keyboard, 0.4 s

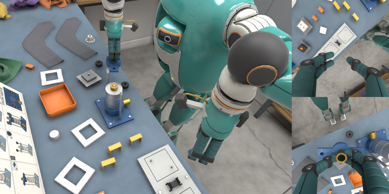R -64 487 633, 0 100 0, 17 0 -99, 15, tips 0 -16 144, 12 17 146, -12 15 145. L 165 386 216, 0 100 1, 32 0 95, 30, tips 0 24 145, 12 -24 147, -12 -24 147. Base. Camera 629, 9 75 66, 99 -12 0

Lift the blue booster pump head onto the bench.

R> a2 f70 w12 e8 x15
